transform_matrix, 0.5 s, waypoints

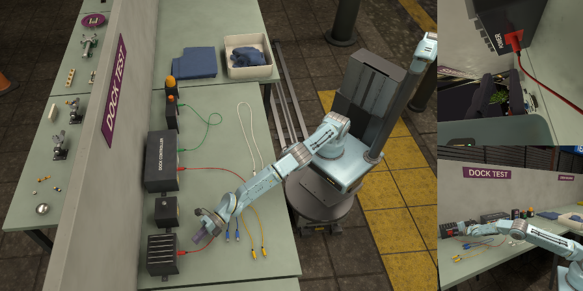R 936 53 72, 98 10 -18, -18 -2 -98, 27. Base. Camera 1162 559 1297, -37 -52 -77, -78 62 -5
matrix: 0.101 -0.179 0.979 0.936 -0.995 -0.023 0.099 0.053 0.005 -0.984 -0.181 0.072; gripper: 0.027
base: 0.000 0.000 0.000

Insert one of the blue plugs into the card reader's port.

matrix: 0.359 -0.337 0.871 0.882 -0.931 -0.199 0.307 0.062 0.070 -0.920 -0.385 0.111
base: 0.000 0.000 0.001
